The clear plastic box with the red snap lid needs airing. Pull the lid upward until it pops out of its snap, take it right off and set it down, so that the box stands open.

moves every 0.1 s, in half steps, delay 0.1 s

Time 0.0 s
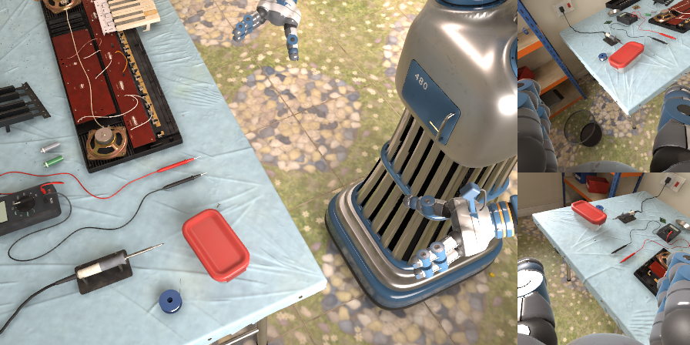C556 R503705480462537415408482534115t500428616i515570617m485570617e545611539 L566696349406535503511520597115t500572616i515429617m485429617e628600352

hold
R500504500 L500504500
R500516500e500516500 L500516500e500516500
R502532501e502532501 L500532500e502532501
R502544501e500544500 L502544501e500544500
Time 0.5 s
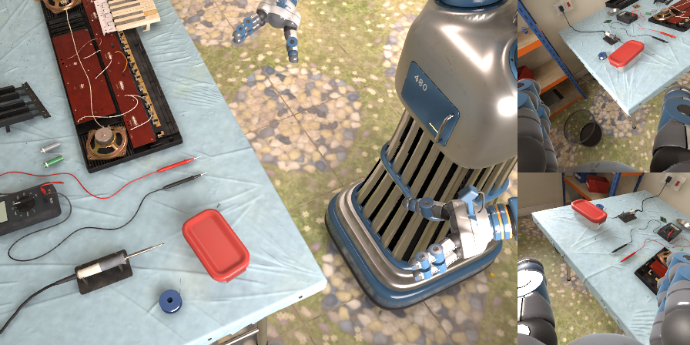C556 R503708480462537415408482534115t500428616i515570617m485570617e545613539 L566699349407535503511520597115t500572616i515429617m485429617e628602352

R500550500e497550500 L502550501e498550496
R500548500e497548500 L500548500e498548496
R500540500e500542500 L500540500e500540500
R500540500e500542500 L500540500e500540500
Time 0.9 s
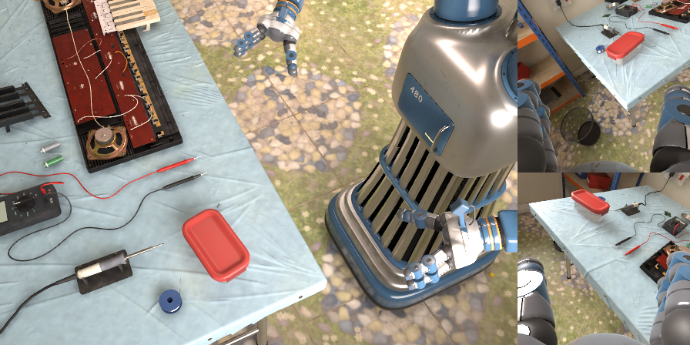C556 R503719480462537415408482534115t500428616i515570617m485570617e544624539 L566709349406535503511520597115t500572616i515429617m485429617e628613352

R502540501e500540500 L500540500e500540500
R500540500e500540500 L500538500e500540500
R500536500e501536498 L502534501e500536503
R502524501e506526500 L502526501e503526505
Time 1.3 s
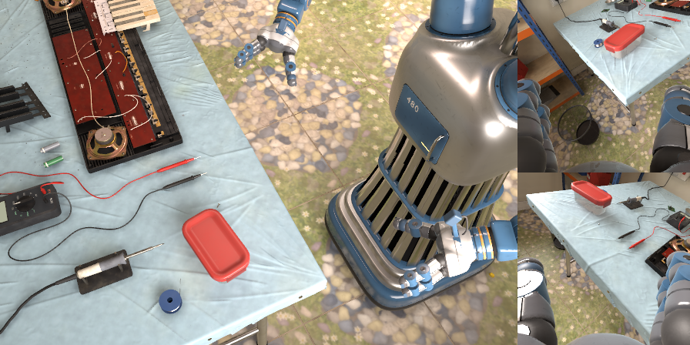C556 R503728480462537415408482534115t500428616i515570617m485570617e544633539 L566718349406535503511520597115t500572616i515429617m485429617e628622352

R502510501
R500500500
hold
hold
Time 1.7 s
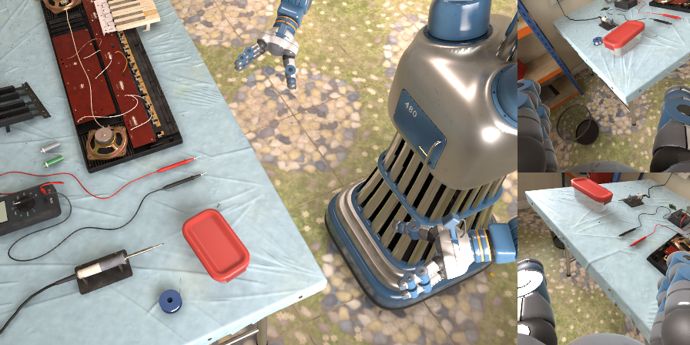C556 R503730480462537415408482534115t500428616i515570617m485570617e545636539 L566720349406535503511520597115t500572616i515429617m485429617e628625352

hold
R497500479510500495500t500501500i500497500m500497500 L494506508
R491500455521500491500t500508500i500492500m500492500 L484512515503498500500
R486498436528500489500t500512500i500488500m500488500 L476518519504498501500
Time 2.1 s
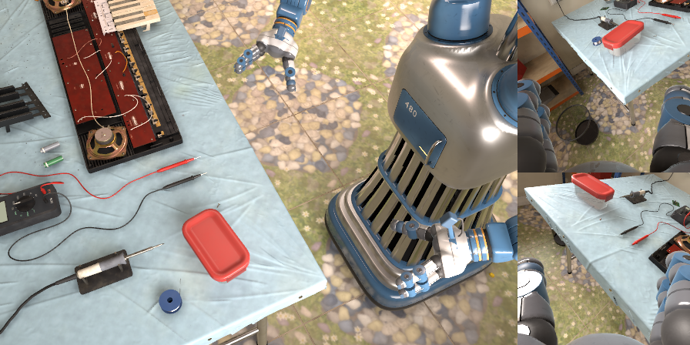C556 R502730477463542417407483533115t500429616i515569618m485569618e544635537 L565721350406535503510520597115t500572616i515429617m485429617e627626352

R484496426531502485500t500511499i500489499m500489499 L472522524504498501500
R485496419533504483500t500510499i500490499m500490499 L470524529504498501500
R483496415534506484500t500506500i500498500m500498500 L466526534504496501500
R481498408533506483500t500507501i500495501m500495501 L464526533506496502500
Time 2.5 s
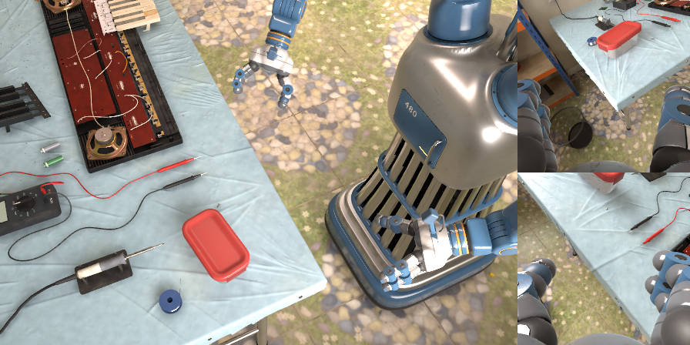C556 R499729460467564431406486531090t500442616i515555617m485555617e543627524 L558727356406534502509516598115t500572616i515429617m485429617e622631351

R481498402530508483500t500502500i500498500m500498500 L464526533506498502500
R478498400526514485500t500503500i500496500m500496500 L464526533506498500500
R477496397522516487500t500501500i500500499m500500499 L464526533506496500500
R477496397516520490500t500512500i500491500m500491500 L464526533504496501500
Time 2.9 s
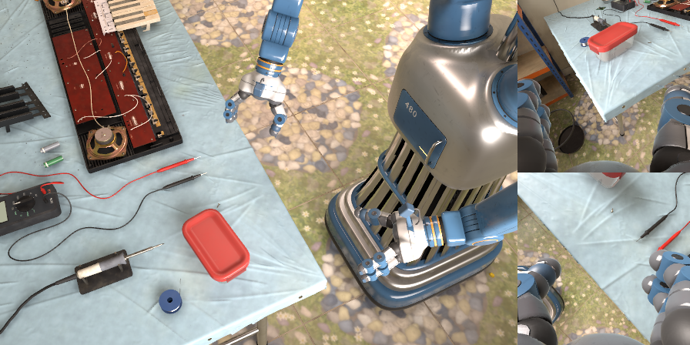C556 R494729437472581449407490536084t500446616i515553618m485553618e540626508 L550732363406534502506512599115t500572616i515429617m485429617e615638351

R478498400508524494500t500501500i500498500m500498500 L464526533506498502500
R479496395501526498500t500506499i500494500m500494500 L466526531506498502500
R479498398496528502500t500496499i500502500m500502500 L464526533504496501500e464534511
R478498402492532506500i500502500m500502500 L463526534506496500500e460532516
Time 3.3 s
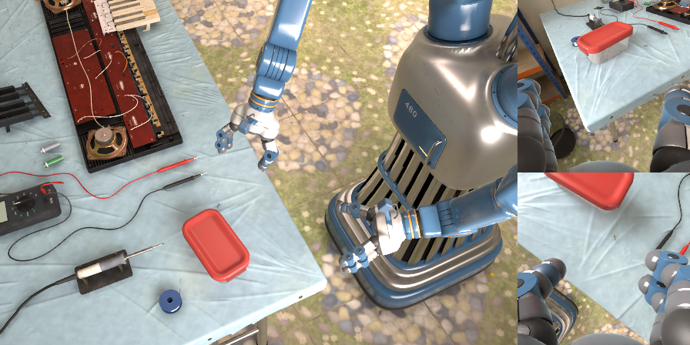C556 R489729414467585458415493552074t500452616i515548618m485548618e538631489 L542739370405532501504508600115t500572616i515429617m485429617e608646351

R480500407489534509500 L466526534506498500500
R481496411487532512500t500498500 L467526532506498502500
R482496419488532514500 L467526532506496502500
R481494424491532516500 L466522531504496501500
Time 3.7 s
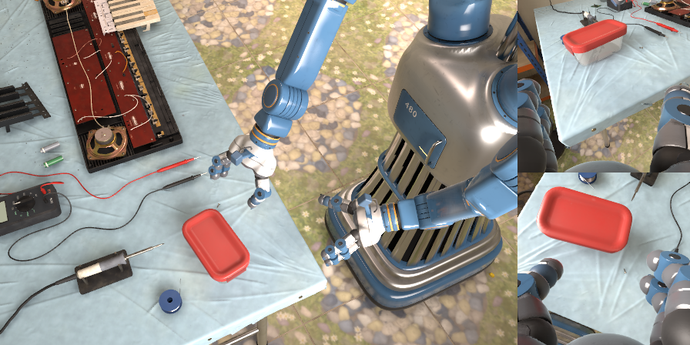C556 R485729393452579461431493572080t500448616i515550618m485550618e547634461 L534745378405532500501503600115t500572616i515429617m485429617e600654354

R481496429493532518500 L471520528503498500500
R485496440494528516500 L478518523503498500500
R489498454497524513500 L483514517504498501500
R494498476498514509500 L489506509
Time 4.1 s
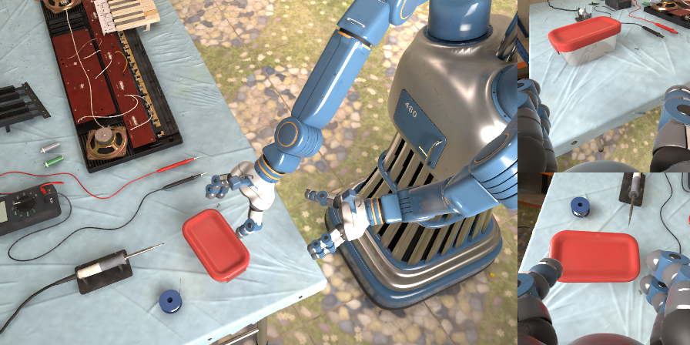C556 R482729378436571471450491586080t500448616i515551618m485551618e557644443 L528749383405531499499501600115t500572616i515429617m485429617e595661357

R498498493
L502498501
hold
hold
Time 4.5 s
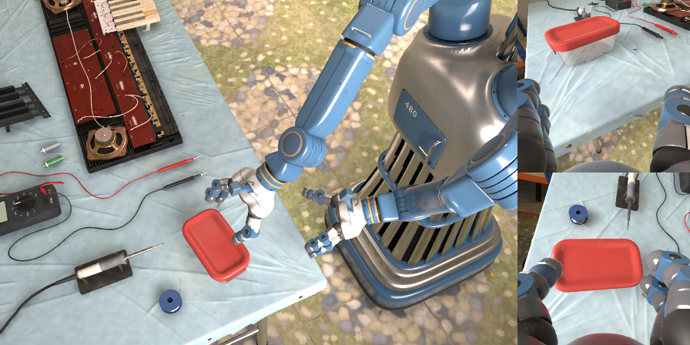C556 R481728376433569473454490588080t500448616i515551618m485551618e559647440 L527750384405531499499500600115t500572616i515429617m485429617e594662358

hold
R490516497
R478534489
R470554485
R469562484
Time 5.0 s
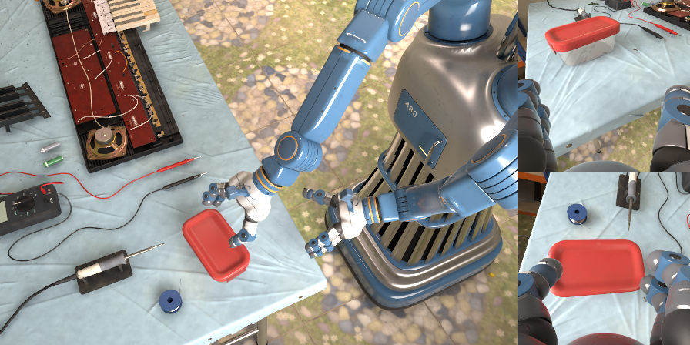C556 R479732375433569473454490588080t500448616i515551618m485551618e557653440 L527750384405531499499500600115t500572616i515429617m485429617e594662358

R478554492
R491540498
R500526497
R500520500
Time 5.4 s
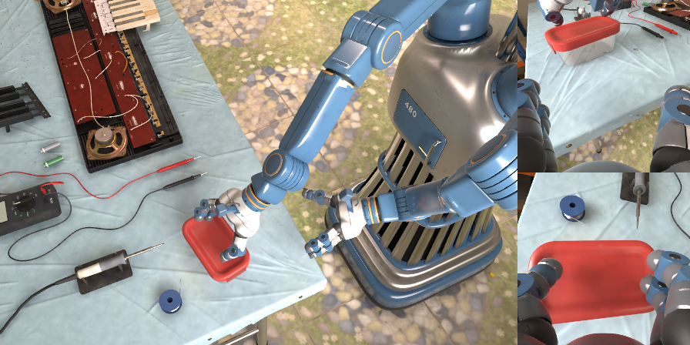C556 R474744373433569473454490588080t500448616i515551618m485551618e554671441 L527750384405531499499500600115t500572616i515429617m485429617e594662358

hold
R500502500
hold
hold
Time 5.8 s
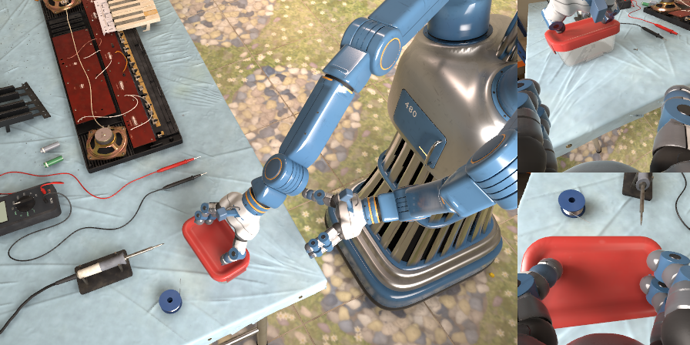C556 R474747373433569473454490588080t500448616i515551618m485551618e554675441 L527750384405531499499500600115t500572616i515429617m485429617e594662358

R500506500
R502512501
R506512502500494500500
R510512506501488498500
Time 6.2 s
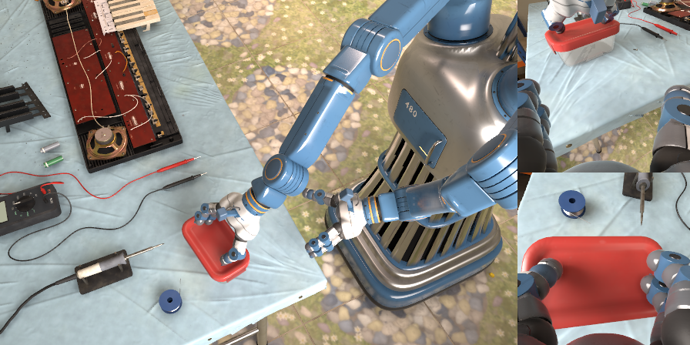C556 R474747373433568472454491588080t500448616i515551618m486551617e555676441 L527750384405531499499500600115t500572616i515429617m485429617e594662358

R517512511501484498500
R518512516503482500500m498499500
R518510516503482500500
R518516516504484498500m497499500e521478481
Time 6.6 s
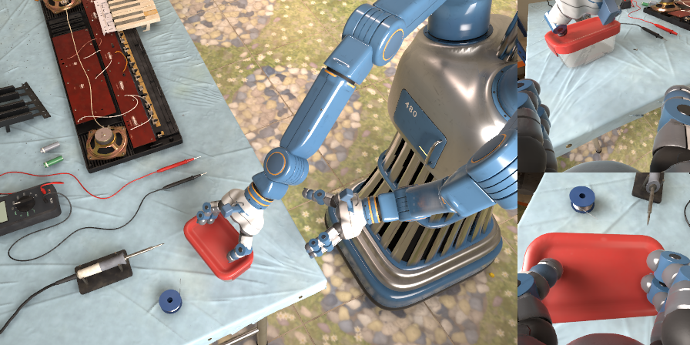C556 R477747375436568464443491582080t500448616i515551618m487551617e554667441 L527750384405531499499500600115t500572616i515429617m485429617e594662358

R520522517504486498500e545494459
R519518518504486498500m496498500e567510446
R522516521506480500500e567520449
R523512522506474500500t500500501m495498500e547516466
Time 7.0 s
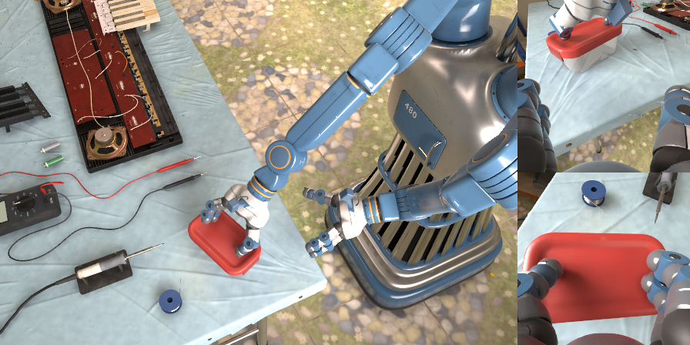C556 R480747377442568456434492575080t500448616i515551618m487551617e564664433 L527749384405531499499500600115t500572616i515429617m485429617e594662358

R525512526504470501500m494498500
R526512525504470501500
R526512522504470501500m494498500
R523512522503470500500
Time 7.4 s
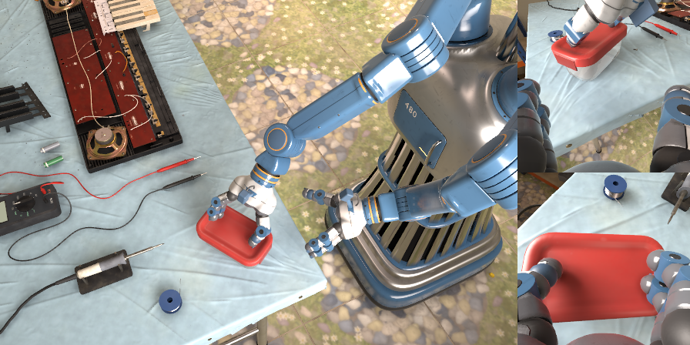C556 R485747381452568445419491559080t500448616i515551618m486551617e571665428 L527750384405531499499500600115t500572616i515429617m485429617e594662358

R523512522503472500500
R522512521503474500500m494498500
R520512520503476500500
R517512517503480500500t500500499
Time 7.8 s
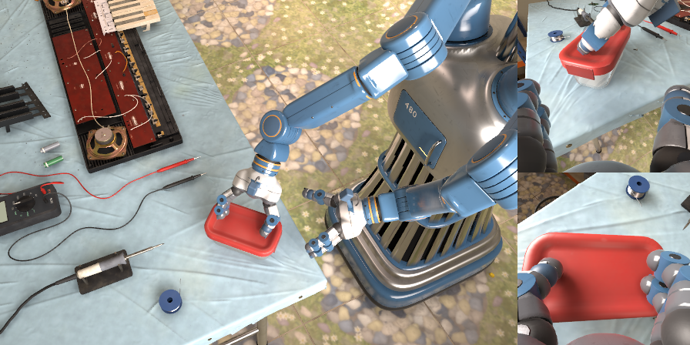C556 R489747385464568436409491541080t500448616i515551618m485551617e570664429 L527750384405531499499500600115t500572616i515429617m485429617e594662358

R515512516503484500500e496506502
R514508512503486500500e500506500
R508494506e504496498
R503478503503500497500t500496500i500503500m495500501
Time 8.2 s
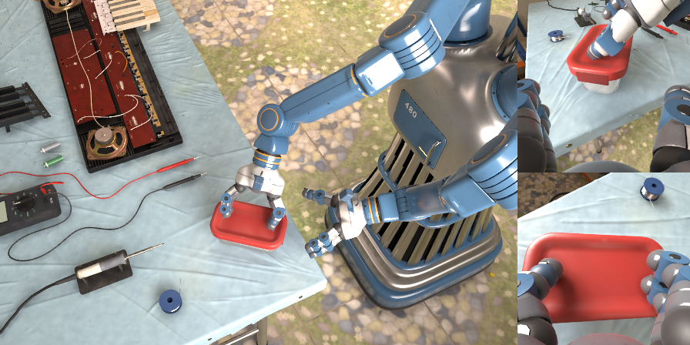C556 R492747387471568433405490530080t500448616i515551618m484551617e570664430 L527750384405531499499500600115t500572616i515429617m485429617e594662358

R502474501501516496500t500491500i500509500m497507501
R502482501502530494500t500486500i500514499m503514500
R503486500502534491500t500484500i500517499m504518499
R500486500502534491500t500489501i500513500
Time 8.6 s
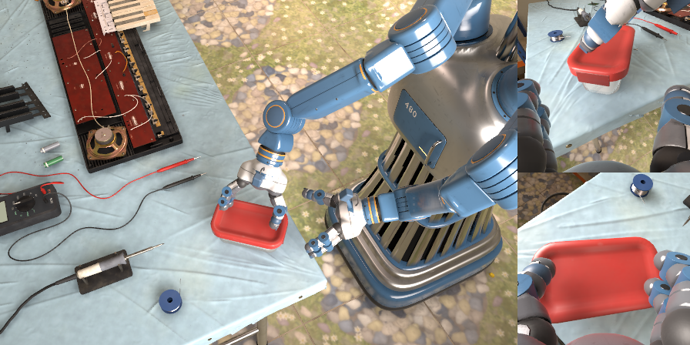C556 R493742387465571439410493544099t500438616i515560618m482559618e573659428 L527750384405531499499500600115t500572616i515429617m485429617e594662358

R500486500504534493500
R501486498504534493500t500497499m501504500e521478494
R503486500502534491500t500498499e517480496
R503488500502534491500
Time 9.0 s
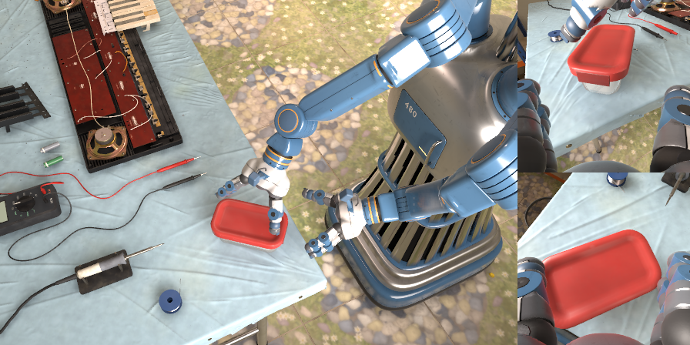C556 R493740387454574451425498566115t500429616i515571617m484571617e578653427 L527750384405531499499500600115t500572616i515429617m485429617e594662358

R502488501502534491500
R503486500502534491500
R501486498502532494500
R500486497502530494500
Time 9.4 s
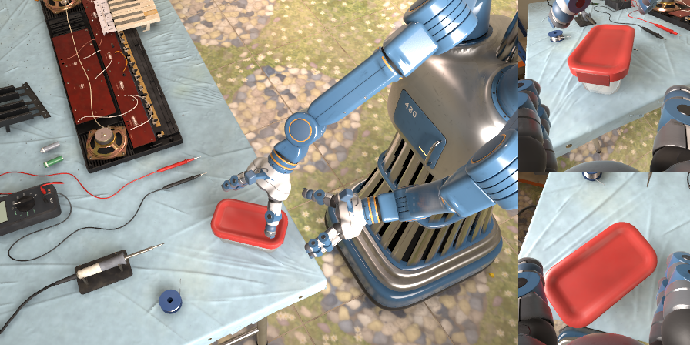C556 R493737387448578465445501583115t500428615i515571618m484571617e578647428 L527750384405531499499500600115t500572616i515429617m485429617e594662358

R501486498501532493500
R503488500502534491500
R504486498502536491500
R503486500502536491500
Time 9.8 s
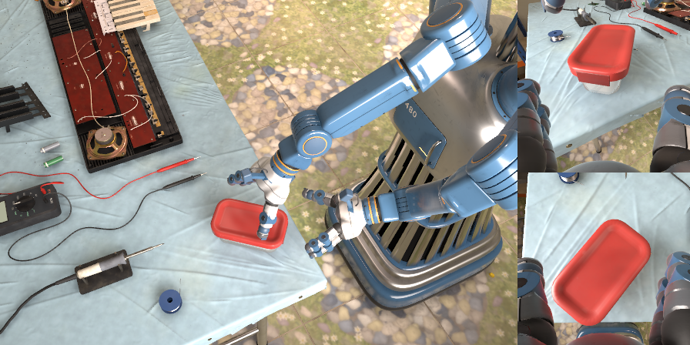C556 R493734386446581479466502594115t500428615i515571618m484571617e585653424 L527750384405531499499500600115t500572616i515429617m485429617e594662358

R501486498501536493500
R501488498501536493500
R504488498502534491500
R504488498502534491500
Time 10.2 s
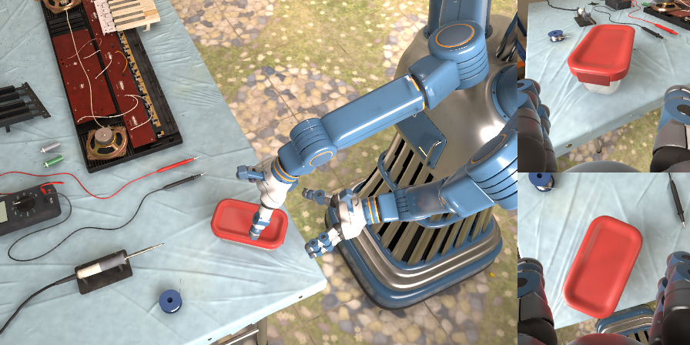C556 R494731386447585495493502600115t500428615i515571618m484571617e589662421 L527750384405531499499500600115t500572616i515429617m485429617e594662358

R504488498501534493500
R503488500501534493500
R500492500501522496500
R500498500
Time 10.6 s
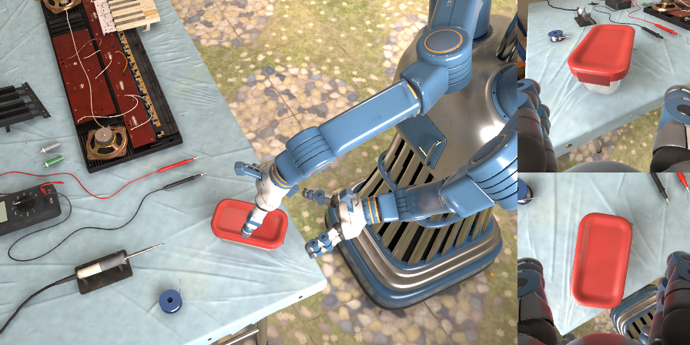C556 R494728385453588509518500598115t500428615i515571618m484571618e584667423 L527750384405531499499500600115t500572616i515429617m485429617e594662358

hold
hold
R498514499500502497500t500501501i500498500m500497500 L488510498500502500500t500499500i500502500m500502500
R494532498498504496500t500502501i500499500m500498500 L473522495500506500500t500492500i500508500m500508500
R490550499498506496500t500506502i500496501m500496501 L460536492500508500500t500492501i500505501m500505501
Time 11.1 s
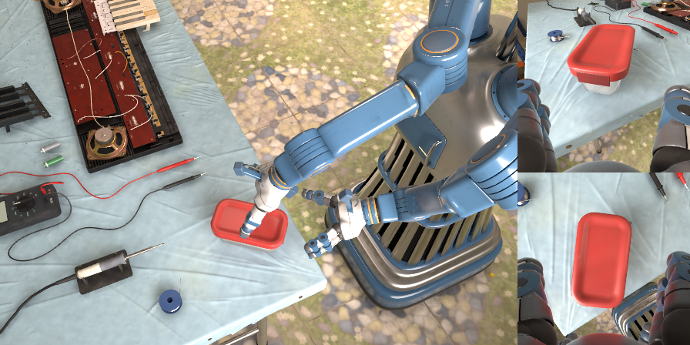C556 R494729385454588510520500598115t500428615i515570618m484570618e582668423 L526751384405531500500500600115t500572616i515430617m485430617e594663358

R491560498498508493500t500502501i500501500m501500500 L450544491500508500500t500496502
R496562499500506494500t500505502i500497501m500497501 L443538493498506499500t500499499i500502499m500502499
R499558502500504497500t500499500i500501500m500501500 L440526496t500497499i500503499m500503499
R503546500498502499500t500503501i500497501m500497501 L452514501500500500500t500498498i500503499m500503499e476522525
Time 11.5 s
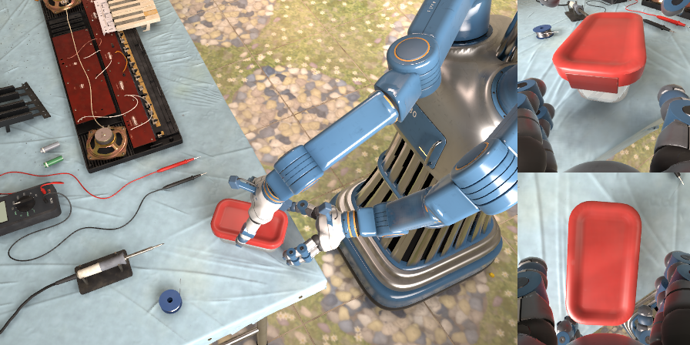C556 R492742385458590511525500597114t500432617i515569618m485568618e573677428 L515759382405531505505500600108t500566617i515435618m485435618e591671361

R501532498t500498498i500501499m500500499 L465506501t500496499i500506499m500506499
R501524498t500501498i500498499m500497499 L475502502t500491500i500505500m500505500
R502520501t500501498 L480500502t500495500i500505500m500505500
Rt500500499i500501499m500502499 L489502501t500495500i500506500m500506500
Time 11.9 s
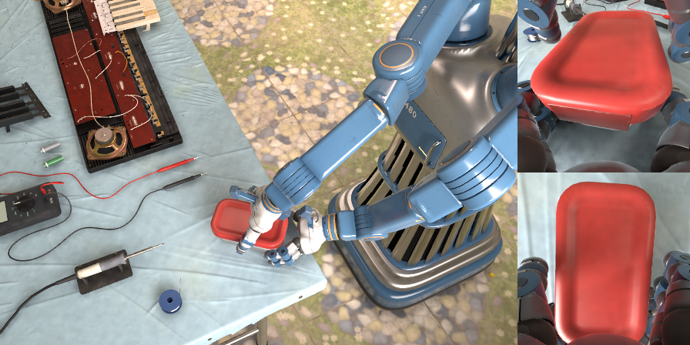C556 R493751385458590511526500597111t500433617i515567619m485566618e568683432 L506762382405531505505500600097t500560616i515441617m485441617e587675365

Rt500503501i500498500m500498500 L497500500t500499500i500501500m500501500
R500500500t500501500i500499500m500500499 Lt500495501i500504501m500504501
Rt500502500m500498500 Lt500496500i500505500m500505500
Rt500505501i500497501m500496501 Lt500491500i500510500m500510500
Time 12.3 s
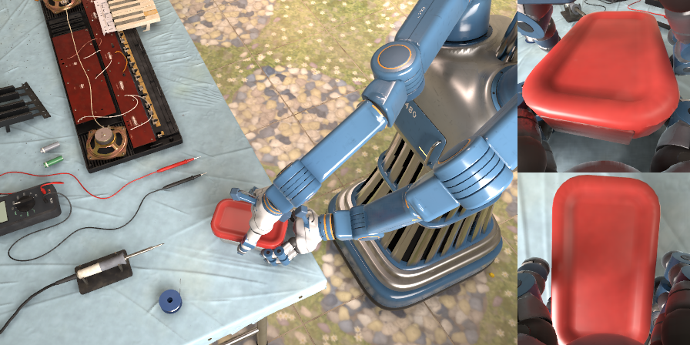C556 R493752385458590511526500597107t500435617i515565618m485564618e568684432 L504762382405531505505500600089t500556616i515445617m485445617e586675366

Rt500503499i500497499m500496500 Lt500490500i500511500m500511500
Rt500503499m500496499 Lt500500499i500501500m500501500
Rt500503499i500498499m500497499 Lt500498500i500502500m500501500
Rt500504500i500496500m500496500 Lt500494500i500505500m500503500
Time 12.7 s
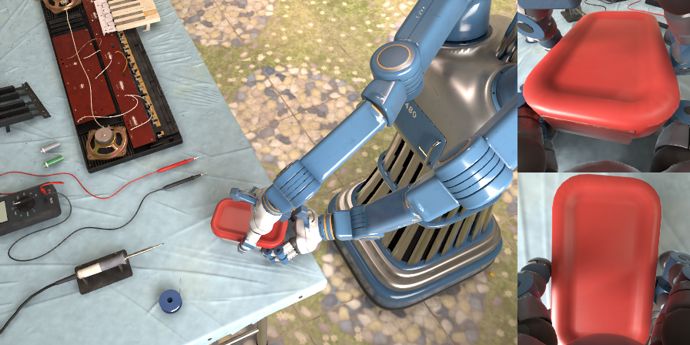C556 R493752385458590511526500597099t500439616i515562618m485560617e568684432 L504762382405531505505500600076t500550616i515451618m485453618e586675366

Rt500505500i500496500m500495500 Lt500490500i500508500m500506500
Rt500499500i500495500m500499500
Rt500501500i499500500m500499500 Lt500489499i500511499m500508499
Rt500506501i500497501m500496501
Rt500511501i500494501m500492501
Rt500513501i500491501m500490501 Li499511499
Rm500490501
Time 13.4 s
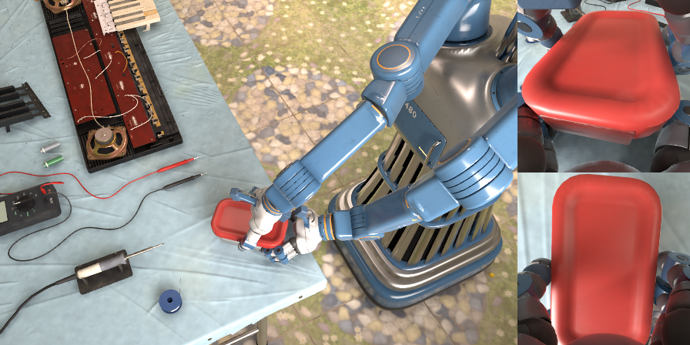C556 R493752385458590511526500597093t500442616i515559618m485558617e568684432 L504762382405531505505500600072t500548616i516452617m485455617e586675366

Rt500512501i500490501m500488501
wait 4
R500496500
hold
hold
hold
R502494501t500517500i501486501m501484501 Lt500483497i499515498m500512498
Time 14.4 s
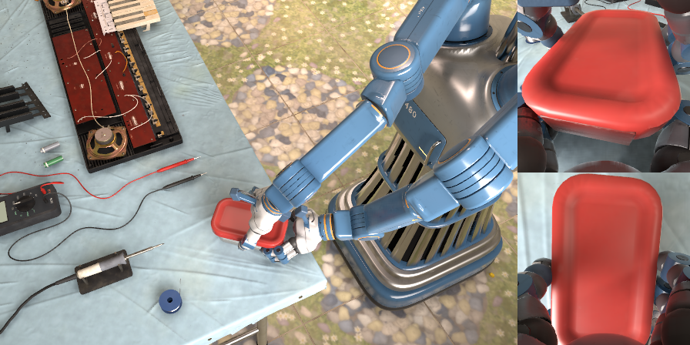C556 R493752385458590511526500597092t500443616i515558618m484558617e568684432 L504762382405531505505500600072t500548616i516452617m485455617e586675366

R502492501t500521500i501483501m501481501 Lt500480496i499518498m500514498
R500488500t500522499i501482500m501481500 Lt500479496i498519498m500515498
R500488500m501480500
R500486500 Li498519497
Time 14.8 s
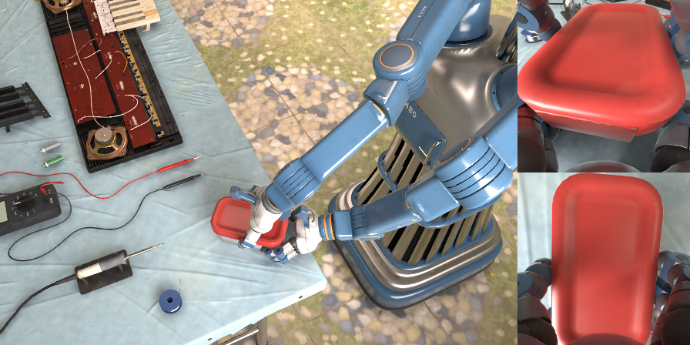C556 R493750385458590511526500597091t500444616i515558617m485558617e569682431 L504762382405531505505500600071t500547616i516453617m485456617e586675366

R500480500
R496474502
R492468504
R490468505
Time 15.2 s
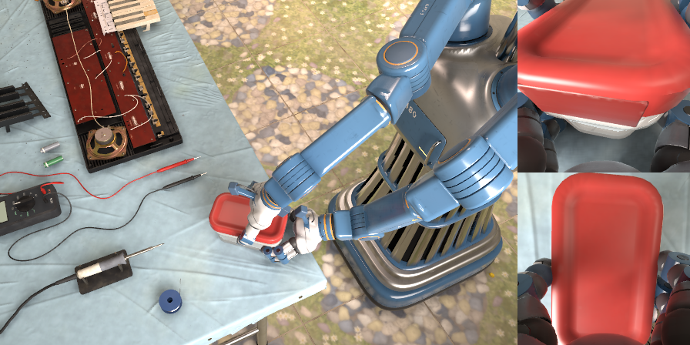C556 R492746385458590511526500597091t500444616i516558617m485558617e570680430 L504762382405531505505500600071t500547616i515453617m484456617e586675366

R492468504
R496480502
hold
hold
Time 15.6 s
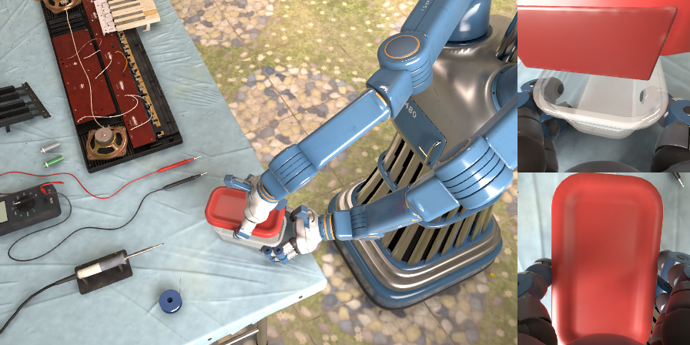C556 R490741386459590511526500597091t500444616i516558617m485558617e570676430 L504762382405531505505500600071t500547616i515453617m484456617e586675366

R495500512t500519500i499484501m499482500 L494498492500504500500t500481496i499517497m501513498
R492500522t500517500i499486501m499484500e518496491 L486498483500510500500t500483497i499515498m501512498
R492498525t500515500i500487501m500486500e519494490 L481500473500514500500t500485498i498514499m501510499
R491498526t500513501i500488501m500486501e515494492 L475500468502514501500t500486498i498513499m501509499
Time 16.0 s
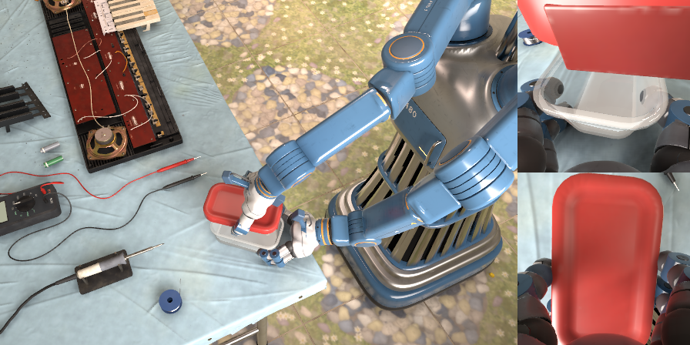C556 R489741389458590511526500597092t500444616i515558617m484558617e571675429 L502762380406531510510500599071t500547616i515452617m484456617e587676365

R490498531m500487501 L472498465500516503500t500487498
R487500534500498500500t500512501i500489501 L470498461499520502500t500488498m502508499
R483502548t500512501m500488501 L468498460500520500500i499512499
R477510564i500490501 L468498460500518500500t500488499m502507499
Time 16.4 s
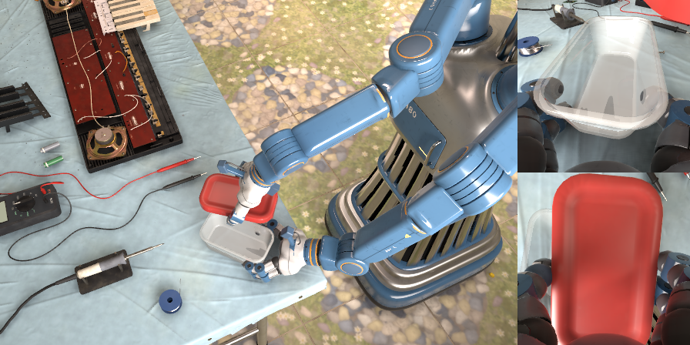C556 R486741396458590510525500597092t500443616i515558617m484558617e574673427 L495762371408530523524500597071t500548616i515452618m484456617e588680365

R478534563500498500500t500511501 L469498466500518500500
R482560553 L472500468500516500500t500489499
R490570531 L478500471500512500500
R497564510m500489501 L484498481500510500500t500491500i499509500m501505500
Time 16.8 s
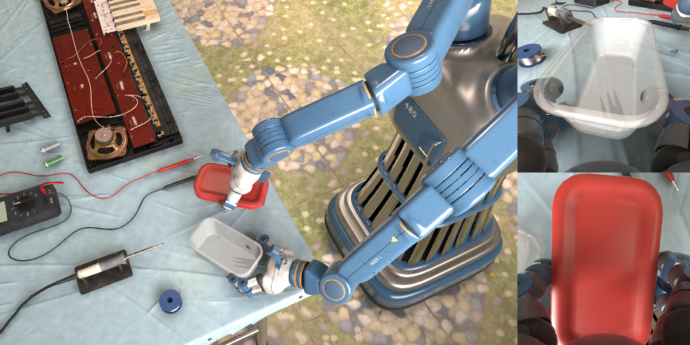C556 R481751409458590510524500597092t500443616i515558617m484558617e573674428 L489762363412531535537500593071t500548616i515452618m485456617e586690371

R502546501 L491498492t500497500i500503500m500502500
R503528500 Lt500501500i500499500m500499500
R500520500 Lt500501500i500499500m500499500
R500516500 Lt500502500i500498500m500498500
